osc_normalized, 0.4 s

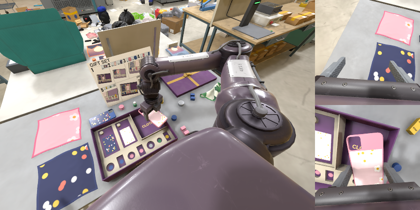R 391 -259 131, -1 0 -100, 12 -99 0, 77. L 411 402 217, 64 0 -77, 0 -100 0, 110. Base. Head -41 53. Camera 110 -49 679, 45 -39 -80, -66 -75 0

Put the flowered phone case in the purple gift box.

[0.151, 0.457, 0.000, -0.008, -0.013, -0.245, -0.34, -0.001, 0.004, -0.001, 0.000, 0.000, 0.000, -1.00, 0.000, 0.000, 0.000, 0.000, 0.000]
